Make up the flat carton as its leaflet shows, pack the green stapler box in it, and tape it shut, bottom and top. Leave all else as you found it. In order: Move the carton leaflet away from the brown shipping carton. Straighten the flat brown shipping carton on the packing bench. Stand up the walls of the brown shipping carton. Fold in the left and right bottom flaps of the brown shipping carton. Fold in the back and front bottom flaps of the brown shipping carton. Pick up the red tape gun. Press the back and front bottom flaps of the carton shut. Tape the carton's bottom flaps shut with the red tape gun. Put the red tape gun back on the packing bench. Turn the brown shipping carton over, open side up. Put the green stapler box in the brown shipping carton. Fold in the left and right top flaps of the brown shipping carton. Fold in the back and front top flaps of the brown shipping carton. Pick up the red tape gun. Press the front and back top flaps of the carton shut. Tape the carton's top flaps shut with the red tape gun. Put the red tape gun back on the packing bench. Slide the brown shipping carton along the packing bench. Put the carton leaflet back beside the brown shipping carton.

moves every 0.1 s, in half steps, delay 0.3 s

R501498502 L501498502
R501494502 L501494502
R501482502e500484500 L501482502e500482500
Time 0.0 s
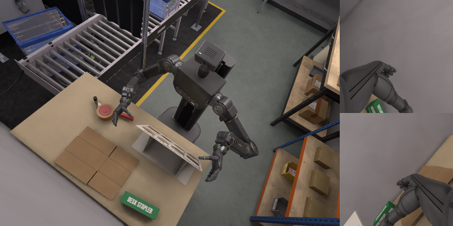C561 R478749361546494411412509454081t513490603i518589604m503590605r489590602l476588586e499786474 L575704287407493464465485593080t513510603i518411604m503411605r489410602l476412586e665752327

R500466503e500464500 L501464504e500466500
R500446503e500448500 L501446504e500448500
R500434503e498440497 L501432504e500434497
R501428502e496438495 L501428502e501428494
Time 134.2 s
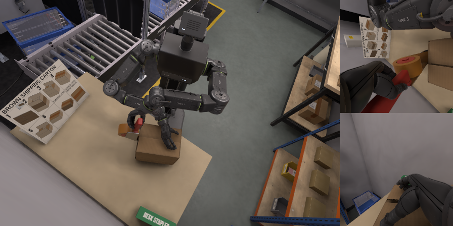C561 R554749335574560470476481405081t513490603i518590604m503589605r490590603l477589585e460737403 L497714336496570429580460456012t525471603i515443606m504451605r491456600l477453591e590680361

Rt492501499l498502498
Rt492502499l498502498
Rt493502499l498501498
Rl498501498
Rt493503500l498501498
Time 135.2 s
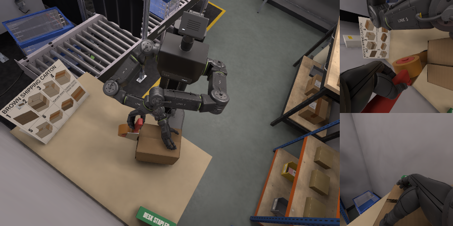C561 R554749335574560470477481405081t515490603i518590604m503589605r490590602l476590585e460737403 L497714336496570429580459456011t525471603i515442606m504451605r491456600l477453591e590680361

Rt493504500l498501498
Rl498501498
Rl498501498
Rl498501498
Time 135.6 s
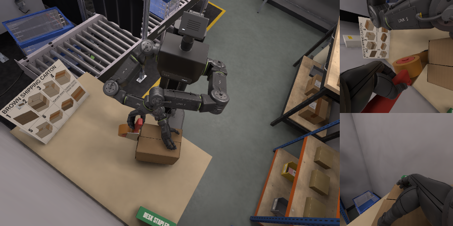C561 R554750335574560470477481405081t519491602i518590604m503589605r490591602l476590585e460737404 L497714336497570429580459456011t525471603i515442606m504451605r491456600l477453591e590680361

Rl498501498
Rl498502498
Rl498502498
Rl498502498
Rr496495502l498501498
Rl498501498
Rl498501498
Rr496495501l498502498
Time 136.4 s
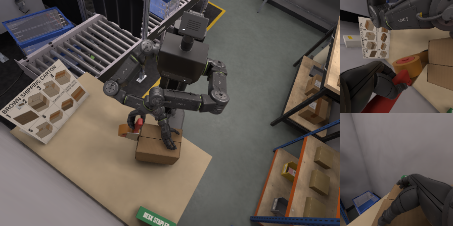C561 R554750335574560470476481405081t519491603i518590604m503589605r490590602l476590585e460737404 L497714336497570429580459456011t525471603i515442606m504451605r491456600l477453591e590680361

Rl499502498
Rl499502498
Rl499502498
Rl499502498
Rl499502498
Rl499502498
Rl498502498
Rl498502498
Rl498502498
Rl499502498
Rr496495502l499502498
Rl499502498
Rl499502498
Rl499502498
Rl499502498
Rl499502498
Rr496495501l499502498
Rl499502498
Rl499502498
Rl498502498
Rl498502498
Rl498502498
Rl499502498
Rl499502498
Rl499501498
Rl499501498
Rl499502498
Rl499502497
Rl499502497
Rl499502497 L506498499498504492500
Rl499502498 L507498496498506492500
Rr497494501l498502498 L507498494500510490500
Rl498502498 L508498492499514488500
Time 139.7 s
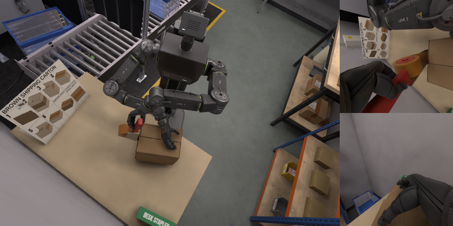C561 R554750335574560470476481405081t519491603i518590604m503589605r489590602l476589585e460737404 L497714336497570429580459456011t525471603i515442606m504451605r491456600l477453591e589680361

Rl498502498 L508498492499514488500
Rl499502498 L509498494497512488500
Rl499502498 L507498496
Rl499502498
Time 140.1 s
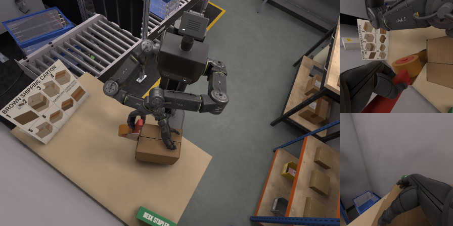C561 R554750335574560470477481405081t519491603i518590604m503589605r489590602l476589585e460737404 L498714335495570429576457452010t526470602i514442606m504451605r491456600l477453591e589680361

Rl499501498
Rl499501498 L506498501501500494500
Rl499502498
Rl498502497
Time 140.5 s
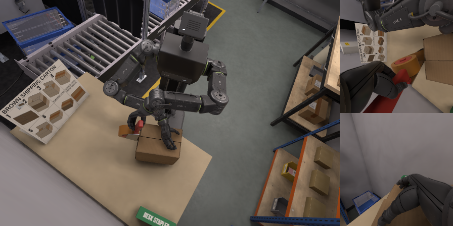C561 R554750335574560470477481405081t519491603i518590604m503589605r489590602l476589585e460737404 L498714334493569428574455449009t527469602i514442606m504452605r491456600l477453591e589680361

Rr497495502l498502497
Rl498502497
Rl499502498
Rl499501498
Rl499501498
Rl499502498
Rl498502497
Rl498502497
Rl498502498
Rl499501498
Rl499501498
Rl499502498
Rl499502497
Rl499502497
Rl499502498
Rl498502498
Rl498501498
Rr496494501l498502498
Rl499502498
Rl499502498
Rl499502498
Rl499502498
Rl499502498
Rl499502498
Rr496494502l498502498
Rl498502498
Rl498502498
Rl499502498
Rl499502498
Rl499502498
